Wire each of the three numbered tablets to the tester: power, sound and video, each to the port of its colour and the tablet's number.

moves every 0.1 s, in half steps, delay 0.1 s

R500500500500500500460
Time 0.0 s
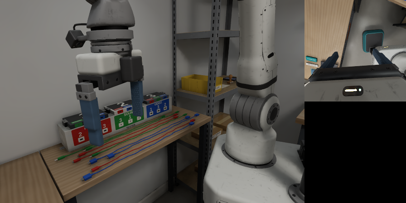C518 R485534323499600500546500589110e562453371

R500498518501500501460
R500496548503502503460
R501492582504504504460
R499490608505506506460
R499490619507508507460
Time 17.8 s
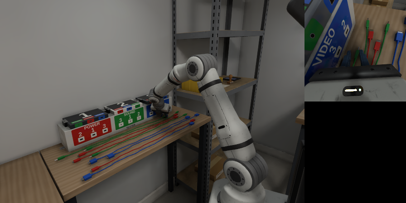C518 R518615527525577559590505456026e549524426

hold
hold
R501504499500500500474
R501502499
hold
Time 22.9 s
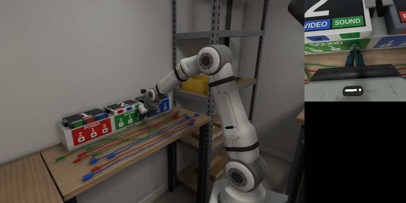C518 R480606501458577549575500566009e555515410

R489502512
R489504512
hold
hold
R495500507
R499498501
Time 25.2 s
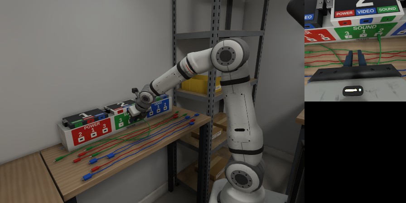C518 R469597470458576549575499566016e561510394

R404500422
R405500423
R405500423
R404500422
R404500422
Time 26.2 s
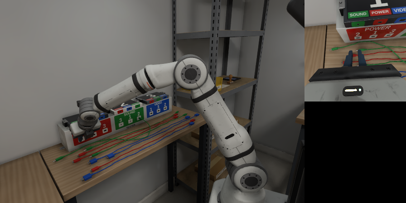C518 R416597428458577549576500565016e528522388

R414546491
R444546515
R475532523
R491514514
hold
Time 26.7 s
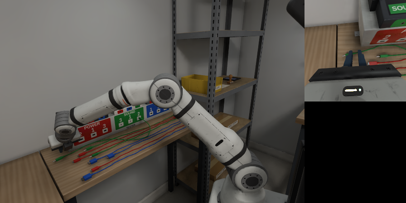C518 R398608425458577548576500566016e511535388

hold
hold
R492512509500500500491
R486524518
R489532515
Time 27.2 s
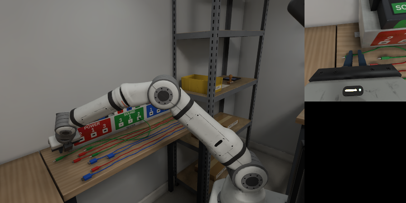C518 R396610427458577548575500566015e510536389

R497526505
R500518500
R501514499
R506506495
R511500488
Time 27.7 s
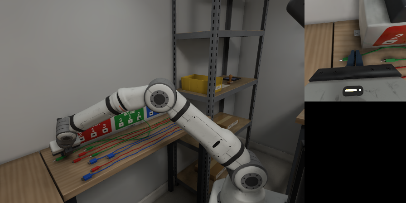C518 R395615428458577548575500566003e507539390

R514498485
R512498487
R506484492
R500470497500496500500
R496474496503478500500
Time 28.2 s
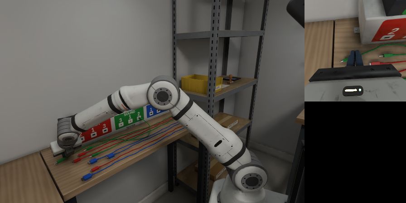C518 R398613425457577548575500566003e509536388

R495488488503458500500
R494494484500448500500
R495496486500448500500
R497496487503448500500
R497496487503448500500
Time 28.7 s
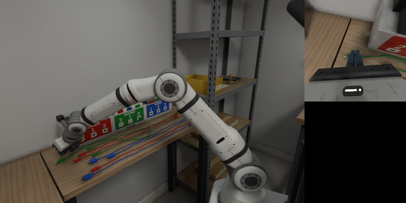C518 R396610422442576529543499590003e515531391

R497494487501450501500
R497498487501452501500
R498498486503452500500
R500496484503448500500
R500494482503446500500
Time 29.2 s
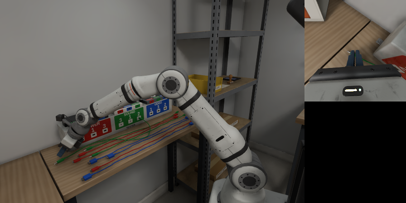C518 R396609419434575502498496600003e518530396

R500494482501446501500
R500494484501458501500
hold
R500498497
hold
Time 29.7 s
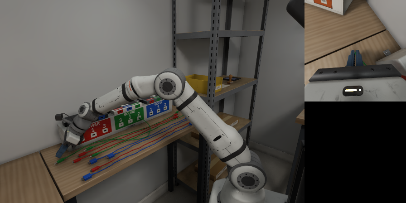C518 R396608415437575481466495594003e516532401

R500500500500500500525
R500502500500492500500
R498504504500478497500
R497508508500478497500
R495516510
R498522504
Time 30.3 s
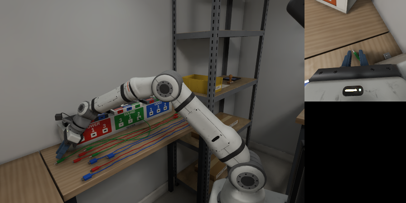C518 R395610416440576474455495589028e514535403

R500526503
R501524501
R500518500
R500510500
hold
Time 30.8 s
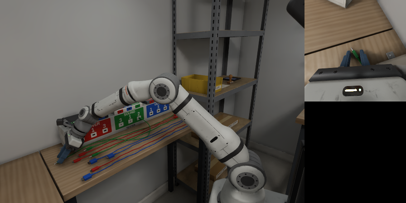C518 R395615417440576474455495589028e512537404

hold
R500504500501500499471
R500502500
hold
hold
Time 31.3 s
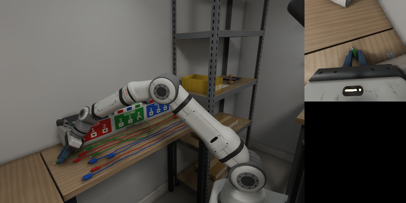C518 R395616417441576474455495589013e512537404

hold
hold
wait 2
R523480501
R548458503500502500500
R572434509499512501500
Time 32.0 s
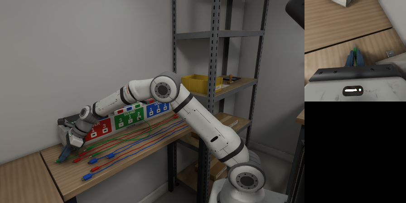C518 R398613417440576474455494589009e513536404

R584430519499522499500
R593434532499528499500
R595444544499532499500
R594460561499536499500
R593472572499540499500
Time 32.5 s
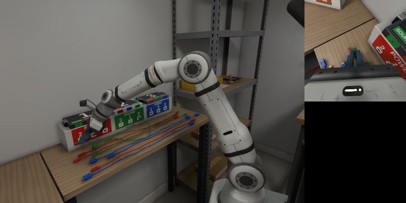C518 R422597426436576488477496597009e536519399

R593478581497542497500
R591482582497544497500
R593484583500546497500
R593482583500546497500
R594482585499546499500
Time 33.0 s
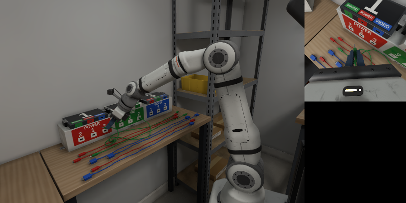C518 R448591447437576513518498598009e556512395

R594484585499546499500
R594482585499544499500
R594482585499544499500
R593484586499542499500
R588484587500538497500
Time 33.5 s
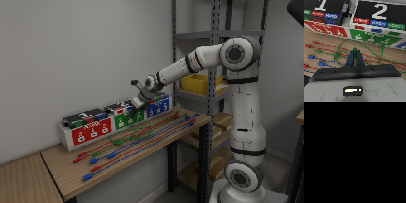C518 R473586469447577535556500583009e568509391

R573490598499534496500
R551498602499530499500
R513510584499520499500
R484514557501510499500
R480510531501504499500
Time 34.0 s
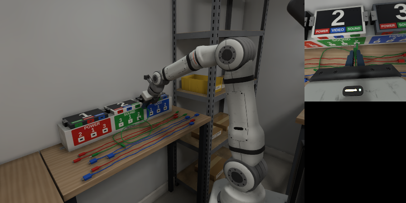C518 R486586492459579546575500567009e567510396

hold
hold
hold
R499500501
R496500504501500501500
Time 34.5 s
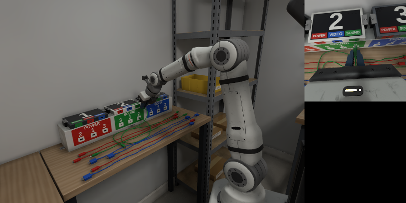C518 R484587495459578547575500566009e564511399

R493500507503500503500
R492500509
R492498509501500501500
R492500509
R493500507
